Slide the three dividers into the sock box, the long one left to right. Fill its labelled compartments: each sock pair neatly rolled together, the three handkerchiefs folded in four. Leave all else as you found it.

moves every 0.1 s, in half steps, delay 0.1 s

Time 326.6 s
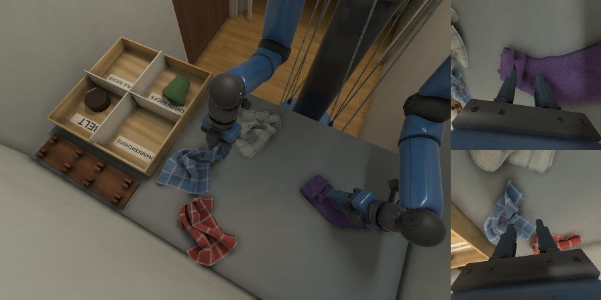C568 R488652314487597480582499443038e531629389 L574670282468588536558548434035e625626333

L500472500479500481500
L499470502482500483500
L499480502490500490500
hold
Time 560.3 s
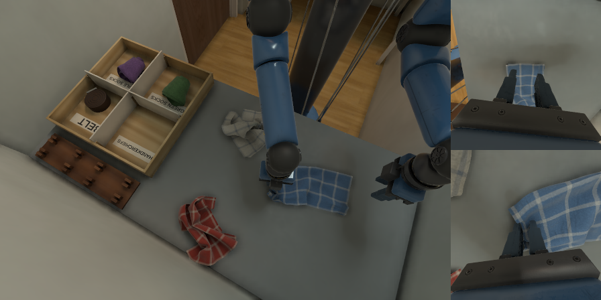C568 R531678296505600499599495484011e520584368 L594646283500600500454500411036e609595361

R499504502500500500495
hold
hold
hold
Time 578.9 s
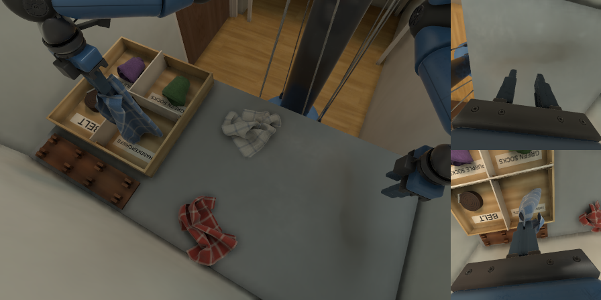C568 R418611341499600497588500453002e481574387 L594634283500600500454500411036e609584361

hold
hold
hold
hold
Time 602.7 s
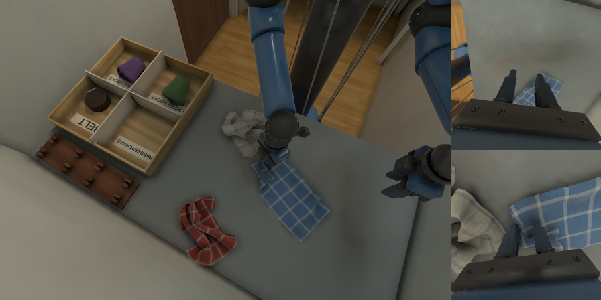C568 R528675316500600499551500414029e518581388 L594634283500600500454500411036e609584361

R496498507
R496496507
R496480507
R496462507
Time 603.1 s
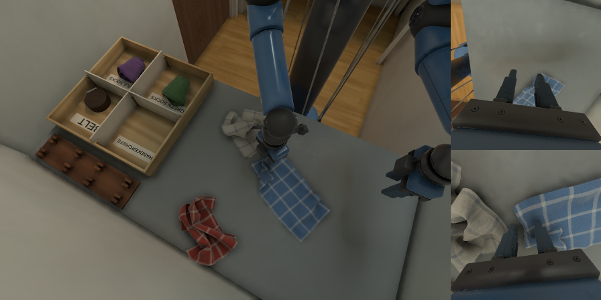C568 R527673317500600499551500414033e517582391 L594634283500600500454500411036e609584361

R496456507
R496458507
R497458505
R498462503
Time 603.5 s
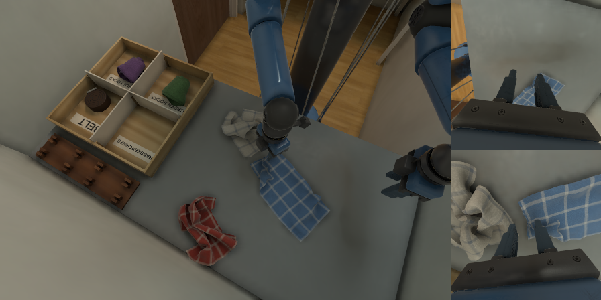C568 R526664319500600499551499414033e516583396 L594634283500600500454500411036e609584361

R499476502
hold
hold
hold
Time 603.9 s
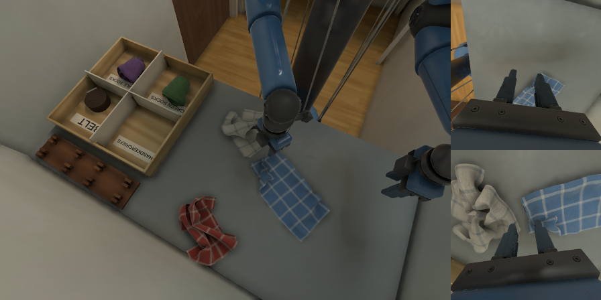C568 R526660319500600499551500414033e516583397 L594634283500600500454500411036e609584361

R501496494500498500500 L480508484500504500500
R504492486500494500497 L457520466500510500497
R503492483500494500500 L450524459500512500500
R501494482502496501500 L451522460500510500500
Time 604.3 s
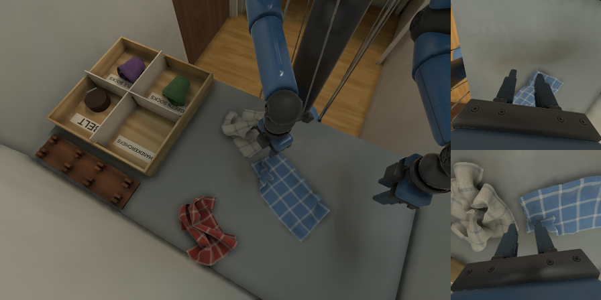C568 R526659317500600499553499415033e517583395 L586638277500600500448500414036e607584354

R503494483502494501500 L454522464500510500500
R504494486500494500500 L455522467499512502500
R503494488500494500500 L456520468499512502500
R503494488501494498500 L457518470499510502497
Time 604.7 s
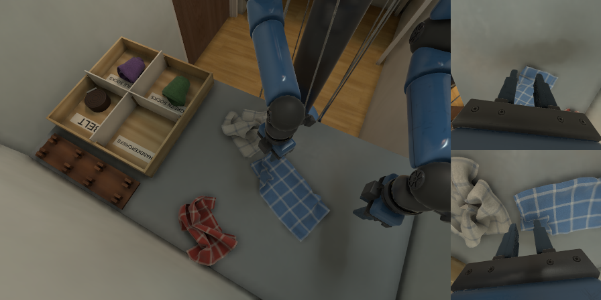C568 R527657313499600500557500418030e517582391 L576643270500600500441500419033e603583345

R502496485501496498500 L458520473499510502500
R502498485500496500497 L459520474500510500500
R502498485500494500500 L461520475500510500500
R503500488500494500500 L463520476500510500500
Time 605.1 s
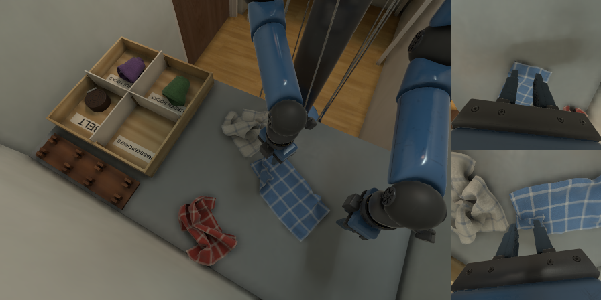C568 R527657310500600501560500420030e518581387 L567648264500600500435501424030e599581336

R501500487500494500500 L464520479500508500500
R501500487500494500500 L463518481500508500500
R502500489500494500500 L464518482500508500500
R503500488500494500500 L466518483500508500500
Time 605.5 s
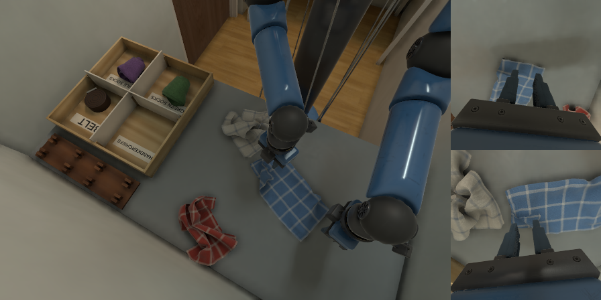C568 R528657307500600501564501423027e518580384 L559652259501600501431501428030e594578329

R501502487500494500500 L468518484501508498500
R501502487500494500500 L467518485501510498500
R500504488500494500500 L469518486500510500500
R500504488498494499500 L474516489500508500500
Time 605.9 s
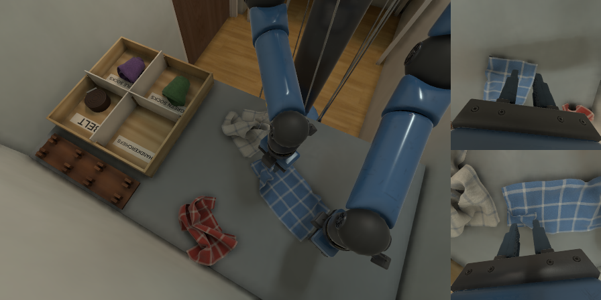C568 R528658304500600501567501426027e518579381 L552657256502600502426503433030e588574322

L484510495
L494502499
R502498501
hold
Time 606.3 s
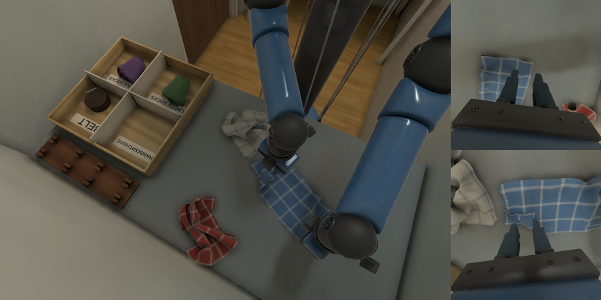C568 R528658304500600500568500427027e518579380 L550658255502600502425503434030e586572319

hold
hold
R500504500 L500504500
R500518500e501518498 L500518500e500518500
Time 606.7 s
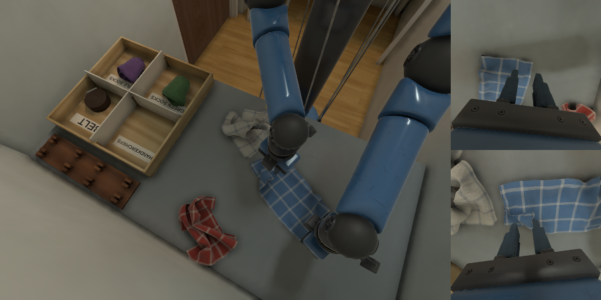C568 R528658304500600500568500427027e518579380 L550658255502600502425503434030e586572319

R500534500e501536498 L500534500e502538501
R500542500e500544500 L502540501e501546503
R500538500e500540500 L500536500e502542501
R500526500e500530500 L500526500e500530500
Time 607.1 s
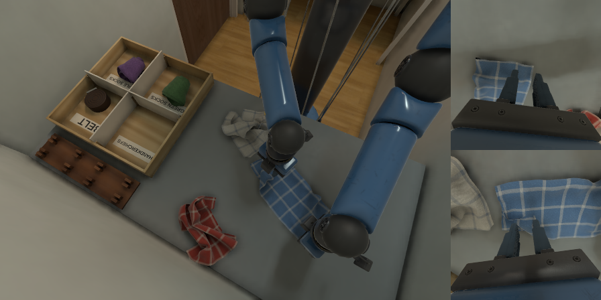C568 R528667304500600500568500427027e518587380 L550666255502600502425503434030e586581320

hold
hold
hold
hold
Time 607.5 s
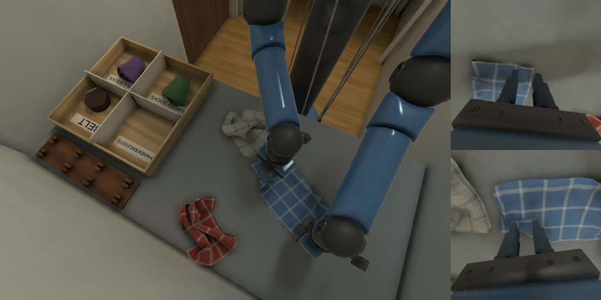C568 R528668304500600500568500427027e518588380 L550668255502600502425503434030e586582320

L500502500
R500502500 L500504500
R500512500 L500514500
R500522500 L500524500
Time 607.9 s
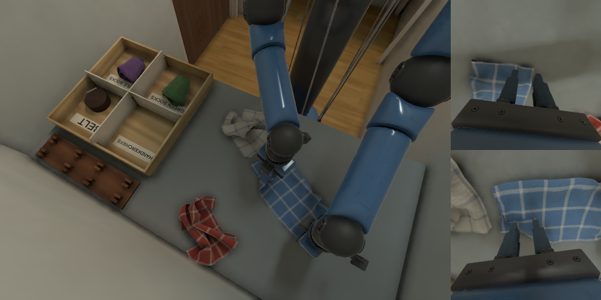C568 R528669304500600500568500427027e518588380 L550669255502600502425503434030e586582319

R499524502 L501526498
R500524500499502502500 L499526497
R500524500 L500526500
R500520500 L500522500
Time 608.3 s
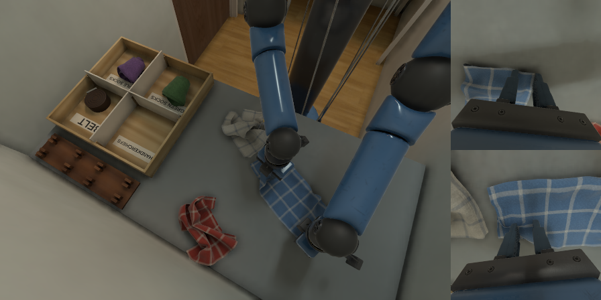C568 R528675304500600500568500426027e519587378 L550675255502600502425503434030e584579315

L500512500
hold
hold
hold
R500504500 L500502500
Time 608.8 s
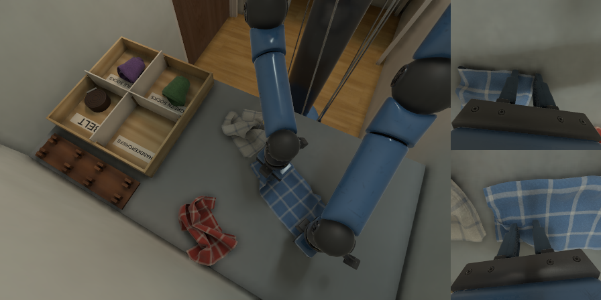C568 R528676304500600500568500426027e519587377 L550677255502600502425503434030e583578314

R500506500 L500504500
R500504500
R500500500500500500492 L502500501500502500490
R504500498 L504500505500502500490
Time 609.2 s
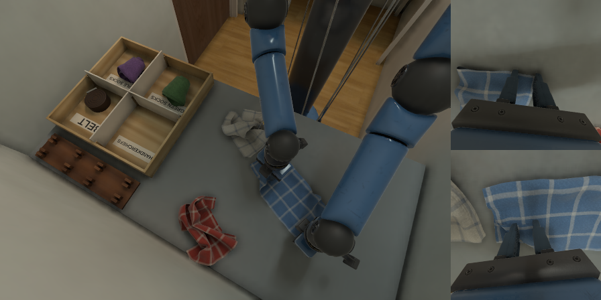C568 R528677304500600500568500426027e519587377 L550677255502600501424502435030e583578314

R505500496500500500490 L506500506500500500490
R505500496500500500490 L506500506
R506498494500500500491 L508500507
R507498492500500500492 L508500507500500500490
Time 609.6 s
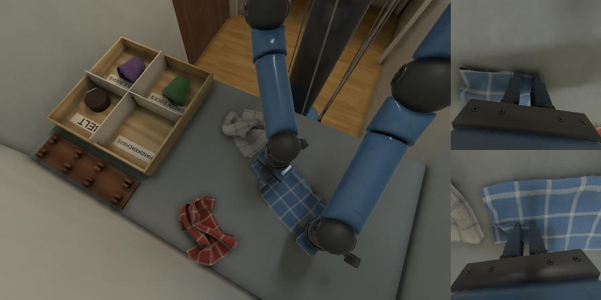C568 R529677303500600500568500426010e519586375 L551677256502600501424502435020e585580316

R507500495500500500495 L508500507500500500490
R505502496 L504500505500500500490
hold
L500502500500500500495
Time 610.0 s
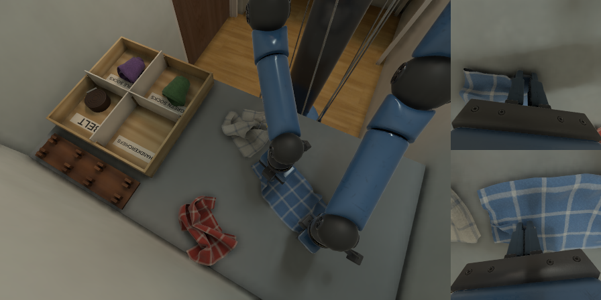C568 R530676301499600500568500426006e520586374 L552677257502600501424502435011e586581318

L500502500500500500495
L500500500500500500495
hold
hold
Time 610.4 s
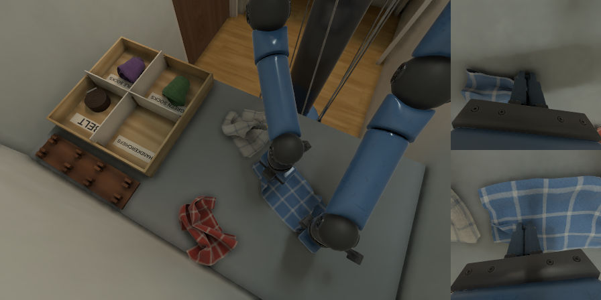C568 R530676301499600500568500426006e520586374 L552677257502600501424502435007e586581318

hold
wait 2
R499494502500490500500 L500494500
R496484502500482500500 L499484502
R495480501500480500500 L501480503
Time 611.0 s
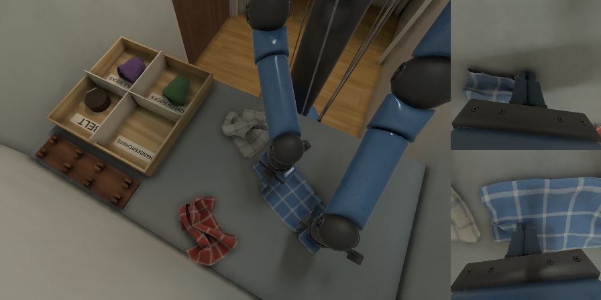C568 R530675302499600500571500430002e520587375 L552676257502600501424502435004e586582319

R495478501500480500500 L501478503
R496478502500480500500 L501476503500500500495
R495476501500482500500 L498476503
R496476500500482500500 L498478503
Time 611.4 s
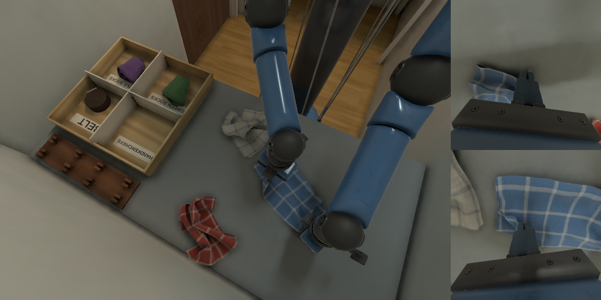C568 R529671302499600500581500441002e519588378 L552671258502600501424502435002e588584322

R496480500500482500500 L499480502
R497488501500488500500 L500486500
hold
hold
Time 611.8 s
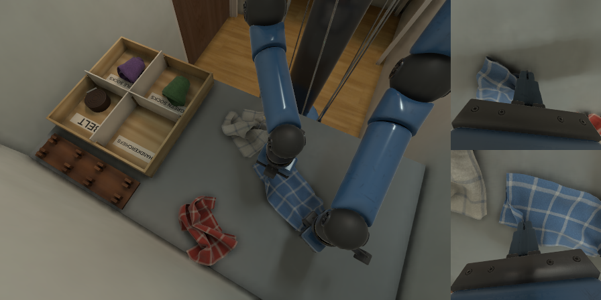C568 R528667302500600499587500450002e519588379 L552667258502600501424502435002e589585324

hold
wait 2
R500494500 L500494500
R500480500e499482497 L502482501e500482500
R500466500e499462497 L502466501e498462499
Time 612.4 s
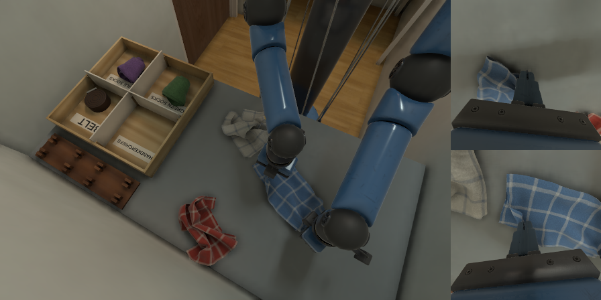C568 R528666302499600499587500450002e519587379 L552667258502600501424502435002e589584324

R500458500e500454496 L500458500e499454497
R501462503e501460498 L499462502e498458499
R499472502e501472498 L499472502e498472499
hold
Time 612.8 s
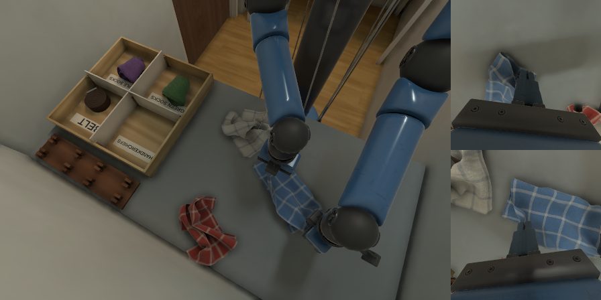C568 R528658302499600499587500450002e519578379 L552658258502600501424502435002e588575323

hold
hold
hold
hold
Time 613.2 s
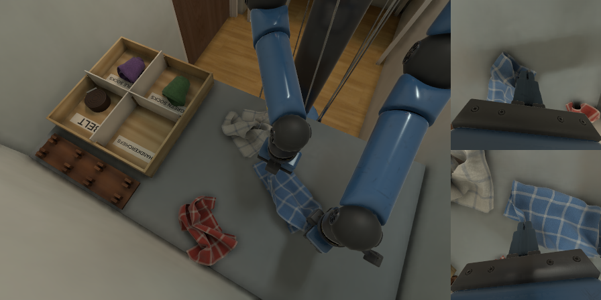C568 R528657302499600500587500450002e518578379 L552658258502600501424502435002e588575324

R501496503500498500500 L502496501
R495486504500488500500 L503484499
R492474507500480500500 L502472497500502500500
R489468507502476501500 L503466495
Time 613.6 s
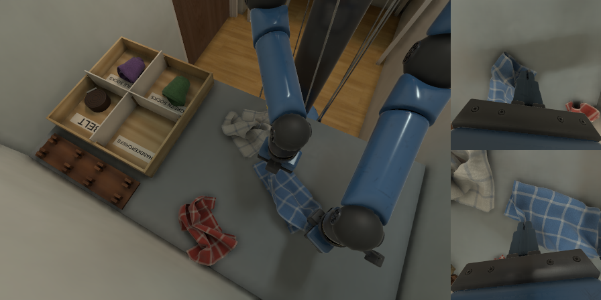C568 R527655302499600499589500455002e518579381 L552655258502600501424502435002e589575324

R489466507503474499500 L502466497500502500500
R490466506501474498500 L502466497499502502500
R492468507500474500500 L502466497499502502500
R492470507500474500500 L501468498
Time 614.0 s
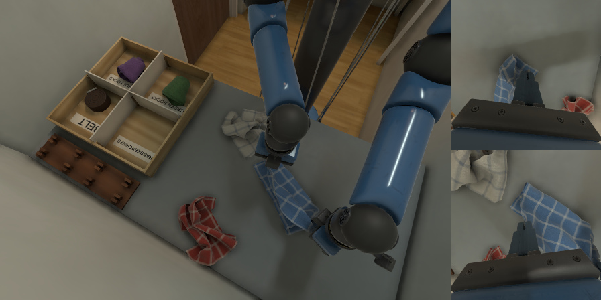C568 R525648304500600500596500473002e517580383 L553648257501600501423501436002e590576326

R490470506500474500500 L498468499500502500500
R490468506502474501500 L498468499
R492468507502474501500 L500468500499502502500
R492468507499476502500 L500468500499504502500
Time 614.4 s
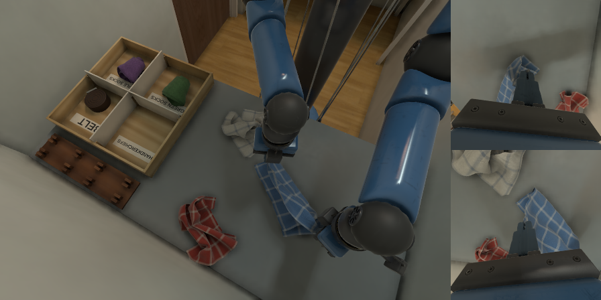C568 R523641305500600500600500493002e516580385 L552641256501600500422501437002e591576326

R492468507499478502500 L499468502499504502500
R493468508501478503500 L496468502498504503500
R493468508500478504500 L495468504498504503500
R493468508500478504500 L495466504499504502500
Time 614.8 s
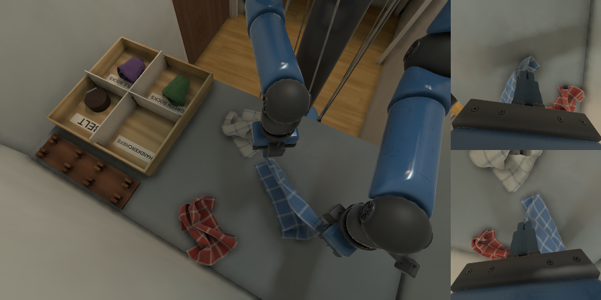C568 R521634306498600500599502511002e516581387 L552634257498600499420498440002e592577328

R493468508500478504500 L494466506499504502500
R494468506499478502500 L494468506498504503500
R494468506499478502500 L496470507498504503500
R493470508500480504500 L496470507499504502500
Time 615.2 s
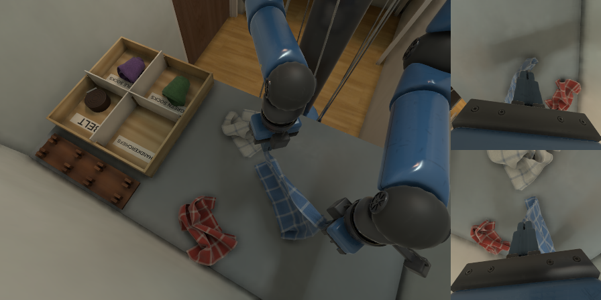C568 R519626308496600498596504528002e516581388 L551626258496600497419495442002e592578329

R495470509500480504500 L494470506499504502500
R496472507500478504500 L495472504498504503500
R495476504501478503500 L497474505498504503500
R496478502499478502500 L498478503499504502500
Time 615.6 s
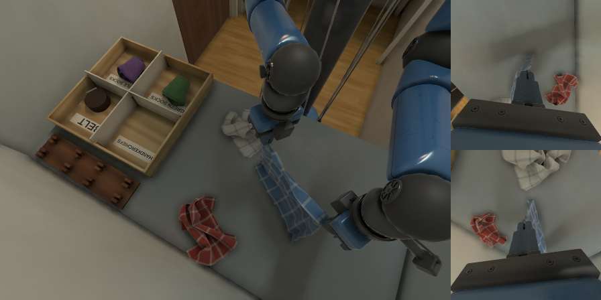C568 R518620309493600497590507543002e516581389 L550620259494600496417493445002e592578330

R496478502498480503500 L497480501499504502500
R496480502500488504500 L496480500498502503500
R496482502500496504500 L498482499497500505500
R497484501498500503500 L501484498
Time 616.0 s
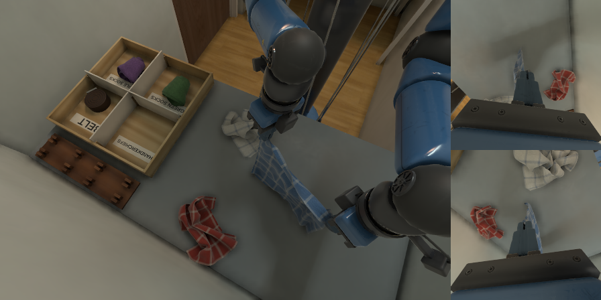C568 R517616310491600495584510553002e516581389 L549616260492600495416491446002e592578330

R497486501497500505500 L499484497498500503500
R495486501 L498486496498500503500
R495488501498500503500 L499488497498500503500
R496490500498500503500 L498488496497500505500
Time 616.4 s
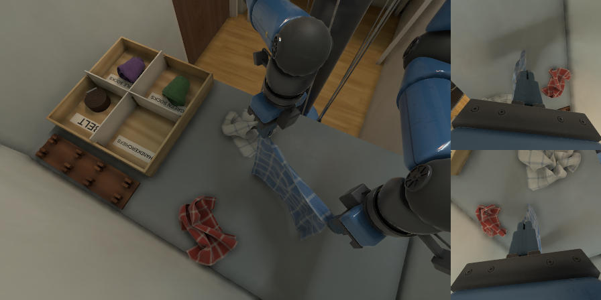C568 R516613310489599494584513553002e516581389 L549613259489599493416487446002e592578330

R498490499498500503500 L499490495
L501496498499500502500
R500498500499500502500 L500498500
hold
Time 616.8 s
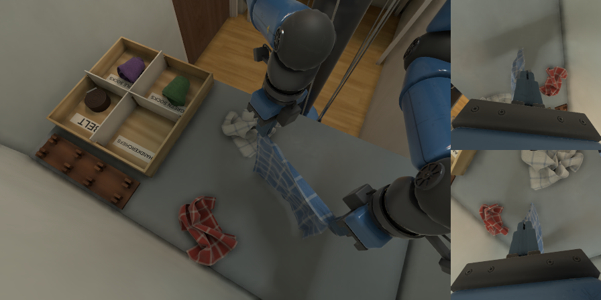C568 R516611310487599492584515553002e517581389 L549611258487599492417485447002e593578330

hold
hold
hold
hold
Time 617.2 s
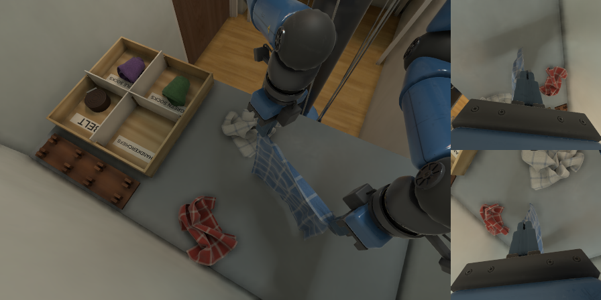C568 R516611310486599492583516553002e517581389 L549611258487599492417485447002e593578329

hold
hold
hold
hold
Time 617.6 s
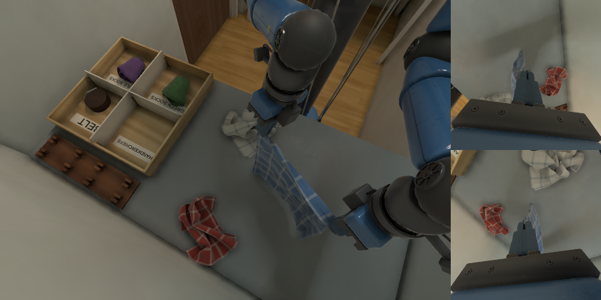C568 R516611310486599492583516553002e517581389 L549611258487599492417485447002e593578329

hold
hold
hold
hold
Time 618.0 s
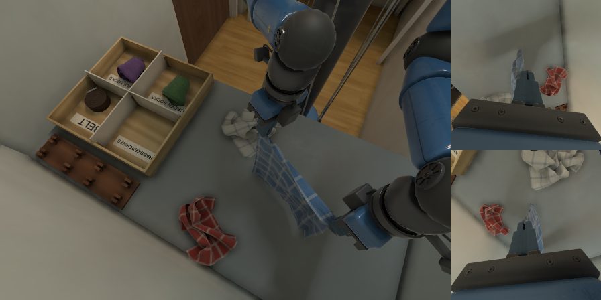C568 R516611310486599492583516553002e517581389 L549611258487599492417485447002e593578329

R502508501499500497500 L502510501
R502518504 L503518502501502498500
R502522504502500497500 L506522501
R504520505 L508520502499500497500
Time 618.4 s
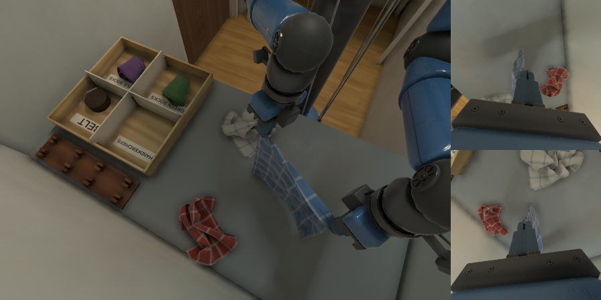C568 R516614310488599492584515553002e516582390 L549614258488599493416486447002e593578330

R506520506501500498500 L507520504
R508520507502500497500 L509518505501500498500
R509518508 L512516507501500498500
R513516510 L514516508501500498500
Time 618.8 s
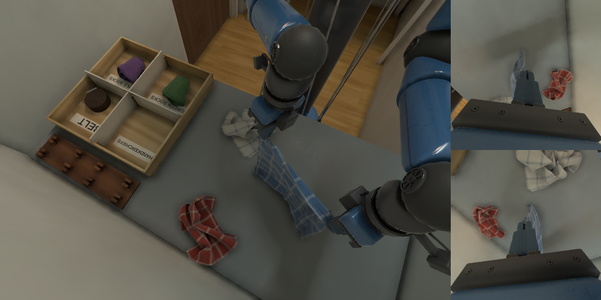C568 R518618311490599494584512553002e516582392 L551618259489599493416487447002e594579332

R518514513501500498500 L517516510
R520514514 L520516514501500498500
R522516515 L522516515
R522518515501500498500 L523516513501500498500
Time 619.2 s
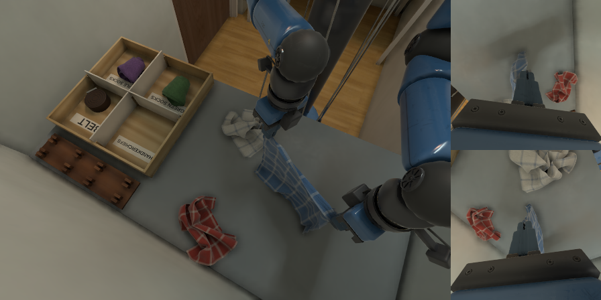C568 R522622314491599494584511553002e517583395 L555622262490599494416489447002e597580335

R523518513 L522516515
R523518513501500498500 L520518514501500498500
R522518515 L523520513
R522520515502498497500 L523520513501500498500
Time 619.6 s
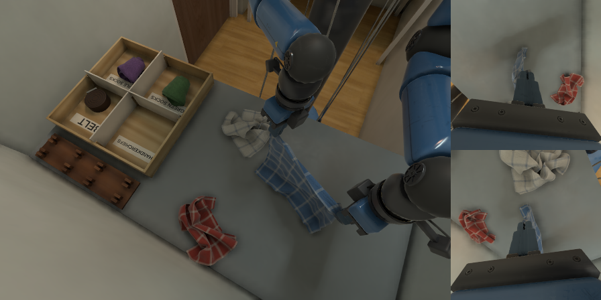C568 R527626317492600495584510553002e517583398 L560626265492599495416490447002e599582339

R522520515 L522520515502500497500
R522520515501500498500 L523522516
R522522515 L523520513
R522522515501500498500 L523520513501500498500
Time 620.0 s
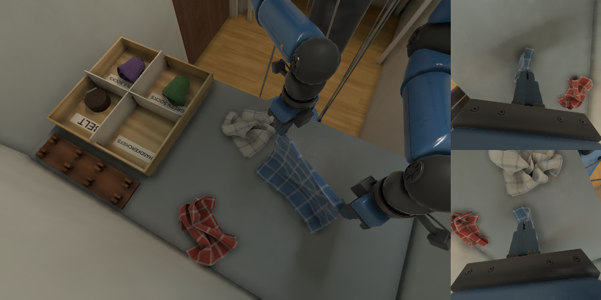C568 R531630320493600496584508554002e517583400 L565631268493600496416492447002e602583343

R522520515502500497500 L522520515502500497500
R522520515502500497500 L522520515
R523520513502500497500 L522520515502500497500
R523520513 L523520513
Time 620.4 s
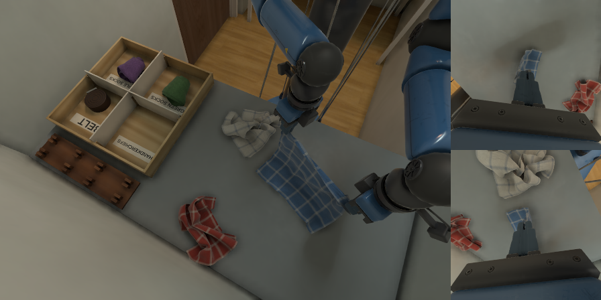C568 R536635323495600497584506554002e517584402 L570635271495600497416494447002e603583347

R522520515502500497500 L523520513501500498500
R522520515 L522520515502500497500
R522520515501500498500 L522520515
R522520515502500497500 L523520513499500497500
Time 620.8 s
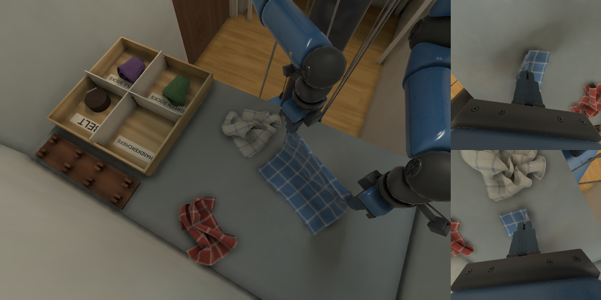C568 R541640326497600498584504554002e517584403 L574640274497600498416496446002e605584350

R522520515 L523520513502500497500
R522518515502500497500 L522520515
R521518512 L522520515501502498500
R521518512501500498500 L521518512500500496500
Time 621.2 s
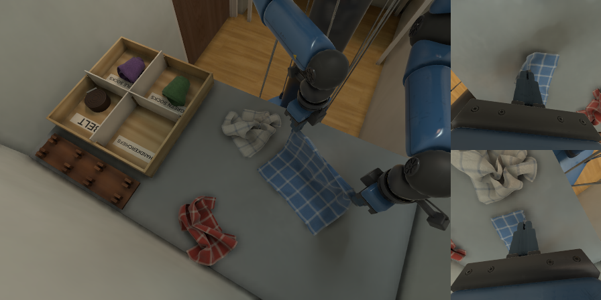C568 R546644329499600499584501554002e517584404 L579644277499600499416498447002e607584353

R513512510501500498500 L512510507
L503504502500500500500
L500500500
hold
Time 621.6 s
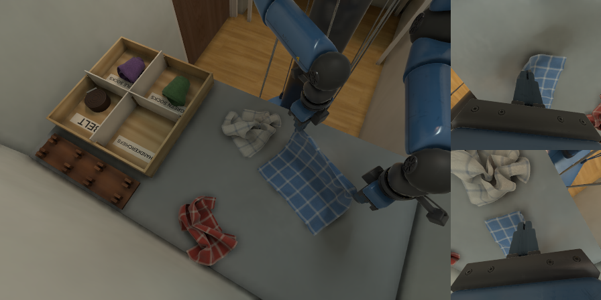C568 R548646331500600500584500554002e517584405 L582647278500600499416500446002e607584354

R498500499 L498500499
R492500493 L494500494
R486502488 L490500490
R483504486500498500500 L486504488500498500500
